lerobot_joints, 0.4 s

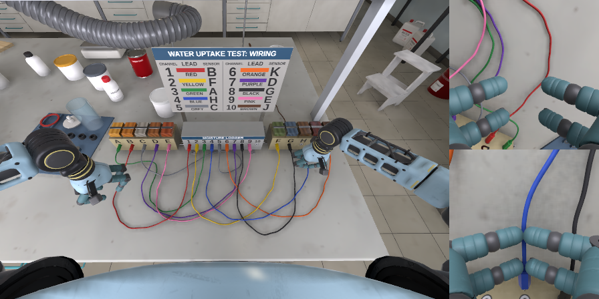R joints 42 58 -64 94 62 -72 -56, 468 -319 24, 8 0 -100, 0 100 0, 0, tips 19 -8 108, 19 7 108, -19 9 109, -19 -9 109. L joints 46 94 -67 133 77 -73 -13, 319 338 131, 0 0 -100, -56 83 0, 28, tips 19 22 109, 19 -22 109, -19 -22 109, -19 22 109. Torso joints 856. Base. Head 0 56. Camera 124 0 644, 56 0 -83, 0 -100 0
{"right_j1.pos": 41.9, "right_j2.pos": 58.5, "right_j3.pos": -63.7, "right_j4.pos": 94.1, "right_j5.pos": 62.3, "right_j6.pos": -71.9, "right_j7.pos": -56.1, "right_grip.pos": 0, "right_thumb_x.pos": 18.6, "right_thumb_y.pos": -8.3, "right_thumb_z.pos": 108.3, "right_index_x.pos": 18.6, "right_index_y.pos": 7.1, "right_index_z.pos": 107.7, "right_middle_x.pos": -18.6, "right_middle_y.pos": 8.7, "right_middle_z.pos": 108.8, "right_ring_x.pos": -18.6, "right_ring_y.pos": -8.5, "right_ring_z.pos": 108.7, "left_j1.pos": 45.9, "left_j2.pos": 93.7, "left_j3.pos": -67.0, "left_j4.pos": 133.4, "left_j5.pos": 77.1, "left_j6.pos": -72.8, "left_j7.pos": -13.5, "left_grip.pos": 25, "left_thumb_x.pos": 18.6, "left_thumb_y.pos": 22.4, "left_thumb_z.pos": 109.2, "left_index_x.pos": 18.6, "left_index_y.pos": -22.2, "left_index_z.pos": 109.2, "left_middle_x.pos": -18.6, "left_middle_y.pos": -22.2, "left_middle_z.pos": 109.2, "left_ring_x.pos": -18.6, "left_ring_y.pos": 22.3, "left_ring_z.pos": 109.2, "t1.pos": 856.3, "forward.pos": 0.0, "left.pos": 0.0, "turn_left.pos": 0.0, "pan.pos": 0.0, "tilt.pos": 56.2}

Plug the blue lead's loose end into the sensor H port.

{"right_j1.pos": 42.9, "right_j2.pos": 57.1, "right_j3.pos": -63.5, "right_j4.pos": 92.0, "right_j5.pos": 62.3, "right_j6.pos": -72.2, "right_j7.pos": -57.1, "right_grip.pos": 0, "right_thumb_x.pos": 18.6, "right_thumb_y.pos": -6.2, "right_thumb_z.pos": 106.7, "right_index_x.pos": 18.6, "right_index_y.pos": 4.9, "right_index_z.pos": 106.4, "right_middle_x.pos": -18.6, "right_middle_y.pos": 4.5, "right_middle_z.pos": 106.2, "right_ring_x.pos": -18.6, "right_ring_y.pos": -4.4, "right_ring_z.pos": 106.1, "left_j1.pos": 45.9, "left_j2.pos": 93.7, "left_j3.pos": -67.0, "left_j4.pos": 133.4, "left_j5.pos": 77.1, "left_j6.pos": -72.8, "left_j7.pos": -13.5, "left_grip.pos": 25, "left_thumb_x.pos": 18.6, "left_thumb_y.pos": 22.4, "left_thumb_z.pos": 109.2, "left_index_x.pos": 18.6, "left_index_y.pos": -22.3, "left_index_z.pos": 109.1, "left_middle_x.pos": -18.6, "left_middle_y.pos": -22.3, "left_middle_z.pos": 109.1, "left_ring_x.pos": -18.6, "left_ring_y.pos": 22.4, "left_ring_z.pos": 109.1, "t1.pos": 856.3, "forward.pos": 0.0, "left.pos": 0.0, "turn_left.pos": 0.0, "pan.pos": 0.0, "tilt.pos": 56.1}
